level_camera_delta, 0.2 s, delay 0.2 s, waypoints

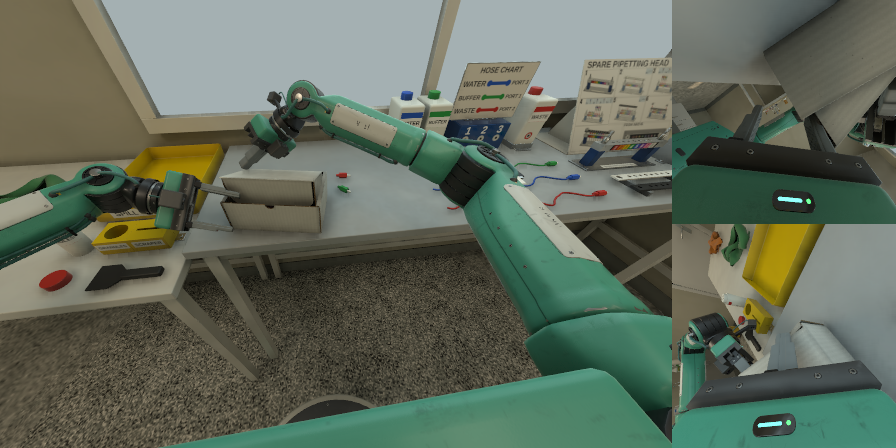R -221 278 499, -77 62 -11, 41 63 66, 0. L -224 314 360, 94 34 8, 17 -65 74, 63. Base. Head -8 44. Camera 391, 0 70 72, 100 0 0

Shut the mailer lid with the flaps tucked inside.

R509494469498510500501 L495497487499500499501 B500500500
